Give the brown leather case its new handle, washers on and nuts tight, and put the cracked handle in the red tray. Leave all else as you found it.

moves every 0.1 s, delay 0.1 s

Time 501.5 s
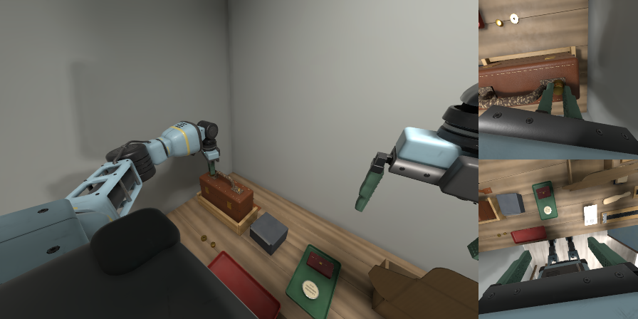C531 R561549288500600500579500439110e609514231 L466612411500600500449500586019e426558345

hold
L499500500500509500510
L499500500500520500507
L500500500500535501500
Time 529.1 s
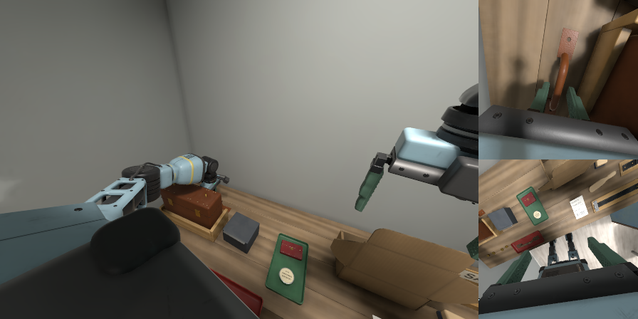C531 R561549288500600500579500439110e609514231 L465654407500600500458500409034e429575342

hold
hold
L500500500500500500466
hold
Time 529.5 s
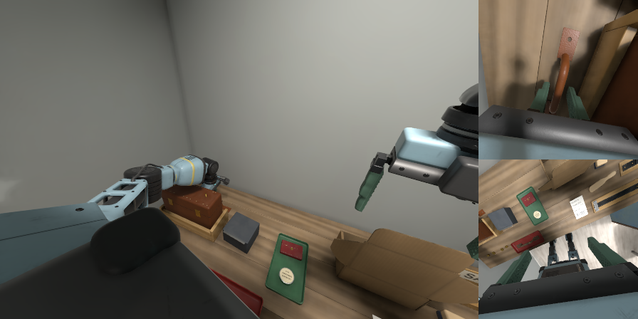C531 R561549288500600500579500439110e609514231 L465655407500600500458500409025e430575342

hold
hold
L500498500
L500488500
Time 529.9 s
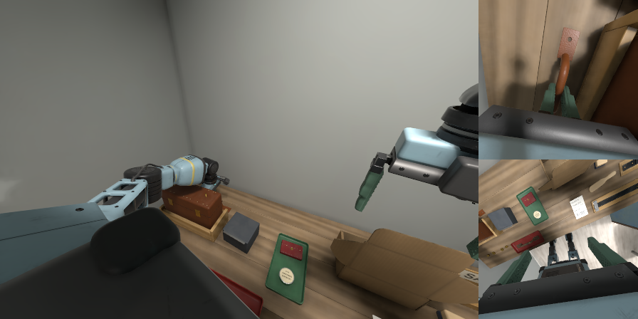C531 R561549288500600500579500439110e609514231 L465655407500600500458500409014e430575342

L500476500
L500461500
L500451499
L499445498
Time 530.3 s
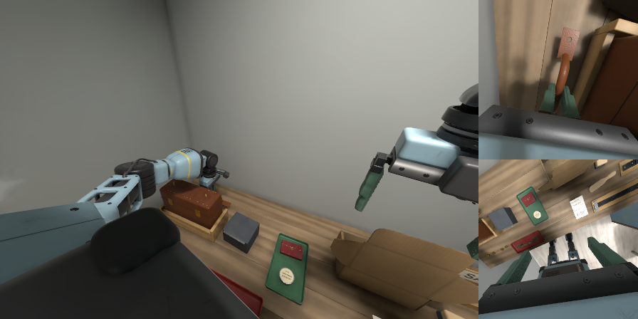C531 R561549288500600500579500439110e609514231 L465639407500600501458501409014e424568343

L497443496e485476500
L496442495e486476499
L495442493e487478498
L493443489499500500500
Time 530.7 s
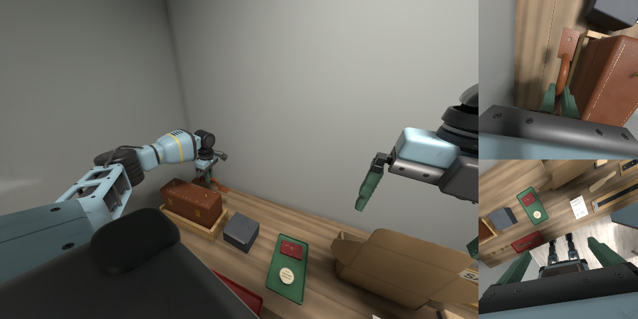C531 R561549288500600500579500439110e609514231 L463613404500600501458501409014e417558342

L489445485
L484451478
L478460470
L473479463
